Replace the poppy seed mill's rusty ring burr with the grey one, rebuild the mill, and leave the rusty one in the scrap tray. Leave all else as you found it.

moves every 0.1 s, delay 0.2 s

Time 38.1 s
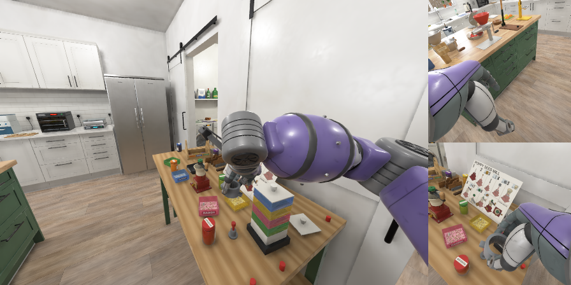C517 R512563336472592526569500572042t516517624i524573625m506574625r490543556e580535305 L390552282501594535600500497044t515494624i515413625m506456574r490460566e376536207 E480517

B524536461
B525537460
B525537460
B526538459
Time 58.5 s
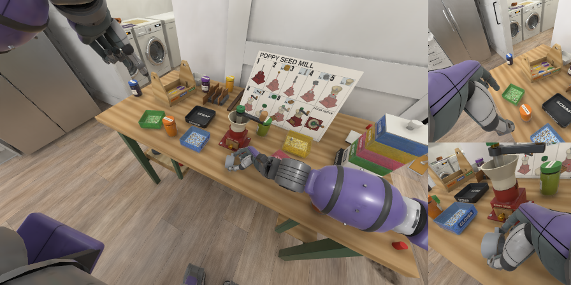C549 R516616319428568511526512596027t516518624i517575626m507545563r490543556e602566244 L449538339523594527577500436044t515494624i515413625m506456574r490460566e392521288 E518549

hold
R500503500
R500507500
R500509500
R500508500
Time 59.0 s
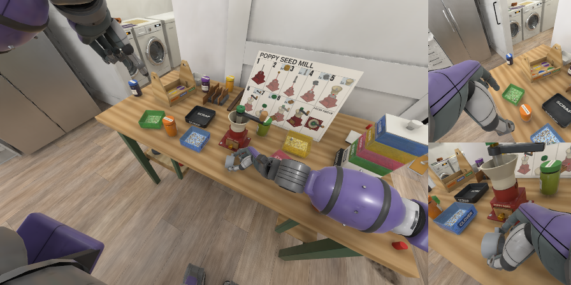C549 R516617319427568511526512596027t516518624i517575626m507545563r490543556e601567244 L449538339523594527577500436044t515494624i515413625m506456574r490460566e392521288 E518549

hold
hold
R500500500
hold
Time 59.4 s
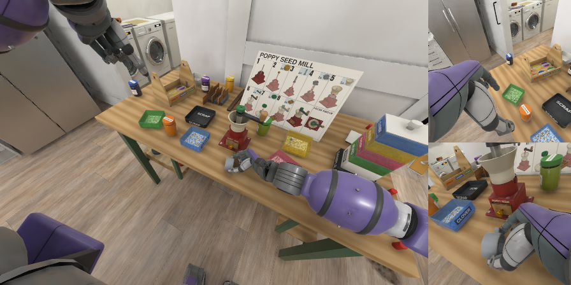C549 R516620319427568511526512596027t516518624i517575626m507545563r490543556e601569243 L449538339523594527577500436044t515494624i515413625m506456574r490460566e392521288 E518549

hold
R500501500e501497502
hold
hold
R500501500t501522495i501478494
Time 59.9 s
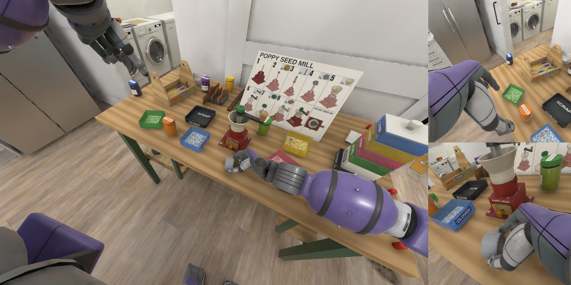C549 R516620319427568512526512596027t517518624i517575626m507545563r490543556e601568244 L449538339523594527577500436044t515494624i515413625m506456574r490460566e392521288 E518549

Rt500507499i500492499
Rt500499500i500501500
Rt500499500i501501500
Rt500499500i501502500
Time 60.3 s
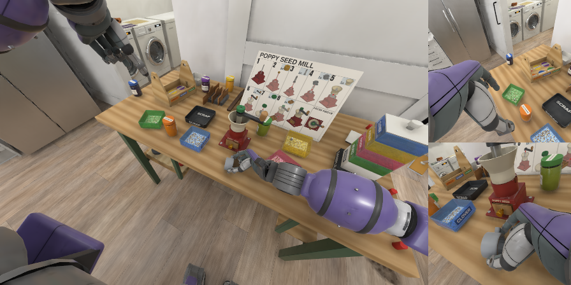C549 R516620319427568511526511596027t517518624i516575626m507545563r490543556e601568244 L449538339523594527577500436044t515494624i515413625m506456574r490460566e392521288 E518549

Rt499499500i500502500
Rt499495500i500506500m500500502r500499502
Rt498490500i499511500m500499506r500499505
Rt499489500i499510500m500498507r500499505
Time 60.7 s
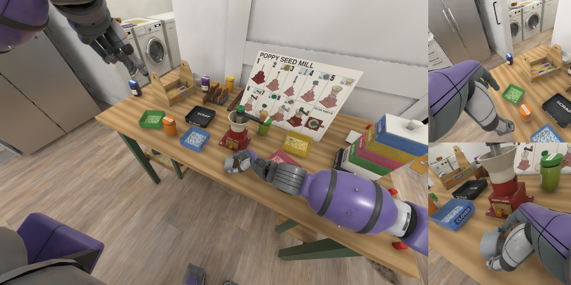C549 R516621319427568511526512596032t517515624i517578626m507545563r490543556e601568244 L449538339523594527577500436044t515494624i515413625m506456574r490460566e392521288 E518549

Rt499493500m500499507r500499506
Ri499502500m500500505r500499505
Rr500499504
Rm499501502
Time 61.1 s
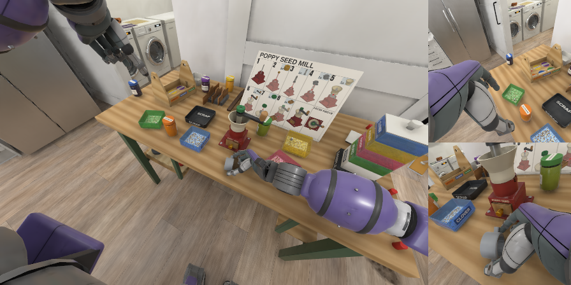C549 R516621319427568511526512596047t516504625i516589626m507543572r490541564e601568244 L449538339523594527577500436044t515494624i515413625m506456574r490460566e392521288 E518549

hold
Rm500500501
hold
R500499500
R500497499499500498500
R500495500498500495500
R498492501498500491500
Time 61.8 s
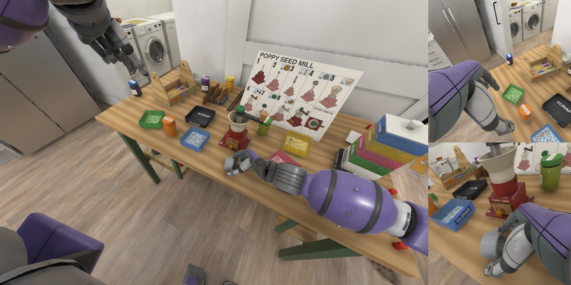C549 R516620319428568511526512596048t515504625i515589626m506543574r490541566e601567244 L449538339523594527577500436044t515494624i515413625m506456574r490460566e392521288 E518549

R496491501497499487500
R496492501497499483500
R496495501496499482500
R496497501496499482500e485483527
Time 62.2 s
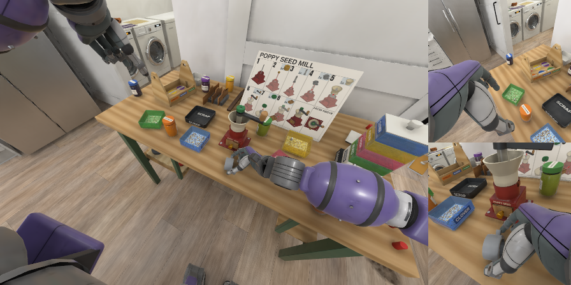C549 R515618319436577509527511596048t515504625i515589626m506543574r490541566e600564249 L449538339523594527577500436044t515494624i515413625m506456574r490460566e392521288 E518549

R496496501496498481500
R496496501496498481500
R495497501496499481500
R495497501496499481500
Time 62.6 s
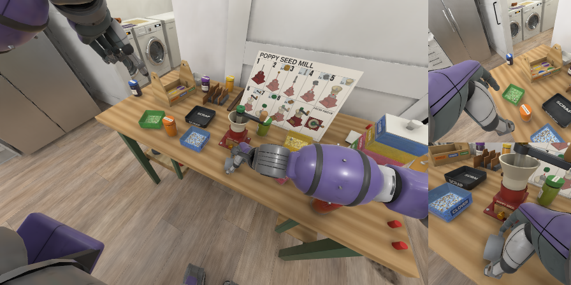C549 R515617320459591503528509596048t515504625i515589626m506543574r490541566e594557260 L449538339523594527577500436044t515494624i515413625m506456574r490460566e392521288 E518549

R495498501496499482500
R495498501497499482500
R495498501497498481500e469487521
R495499501496498481500e467487520
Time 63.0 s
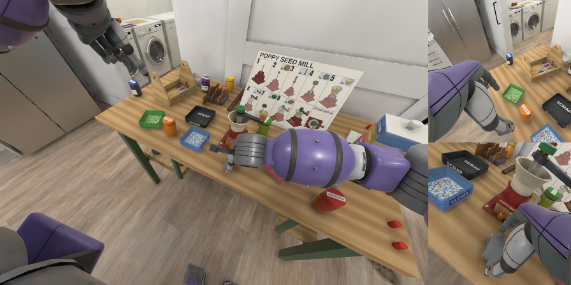C549 R514616320488599496529507595048t515504625i515589626m506543574r490541566e581552272 L449538339522594527577500436044t515494624i515413625m506456574r490460566e392521288 E518549

R495499502496499482500
R495500501496499482500
R494500501497499481500
R494500501497499481500
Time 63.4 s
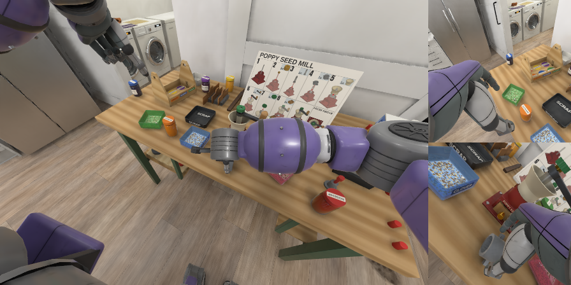C549 R513615320513599492528505596048t515504625i515589626m506543574r490541566e570548278 L449538339522594527577500436044t515494624i515413625m506456574r490460566e392521288 E518549

R494500501496499481500e467508505
R495501501496499482500e469517501
R495502501497499482500e470520498
R495502501497498483500e471517497
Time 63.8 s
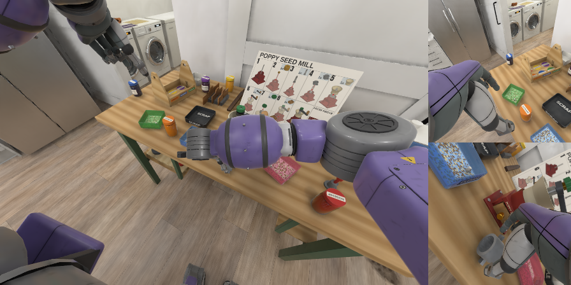C549 R512615320540591487528502596048t515504625i515589626m506543574r490541566e555549282 L449538339523594527577500436044t515494624i515413625m506456574r490460566e392521288 E518549

R495502501497498484500e473514497
R497501501498499488500e480510497
R498501500499500493500
hold
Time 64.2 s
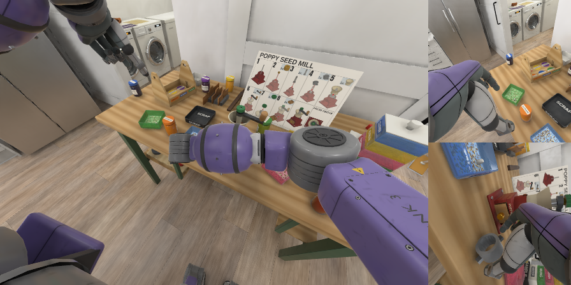C549 R510615321561577483526500596048t515504625i515589626m506543574r490541566e543556281 L449538339523594527577500436044t515494624i515413625m506456574r490460566e392521288 E518549

hold
hold
R500505500t500502500i500499500e500507498
R500509500t500504500i500497500e500512496
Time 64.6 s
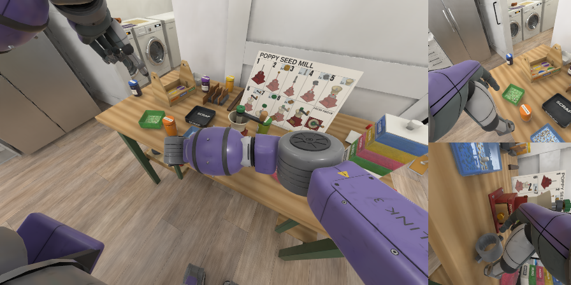C549 R510615321566573482526500596048t515504625i515589626m506543574r490541566e540557281 L449538339523594527577500436044t515494624i515413625m506456574r490460566e392521288 E518549

R500511499e499512495
R500510499t500504500i500497500e499510496
Rt500504500i500497500e499506497
R500502500i500496500
